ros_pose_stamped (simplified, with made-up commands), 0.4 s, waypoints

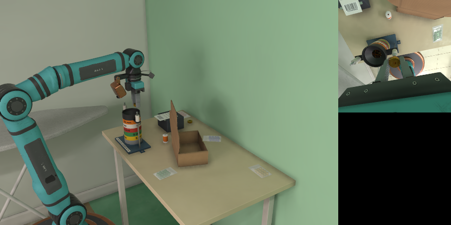R 482 26 255, 0 0 -100, -11 -99 0, 29. Camera -273 -1287 870, 54 74 -41, 80 -60 -3
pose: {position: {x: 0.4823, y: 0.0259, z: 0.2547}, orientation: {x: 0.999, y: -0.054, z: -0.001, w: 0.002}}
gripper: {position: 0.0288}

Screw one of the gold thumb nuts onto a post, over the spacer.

pose: {position: {x: 0.4823, y: 0.0259, z: 0.2389}, orientation: {x: 0.998, y: -0.059, z: -0.003, w: -0.001}}
gripper: {position: 0.0200}
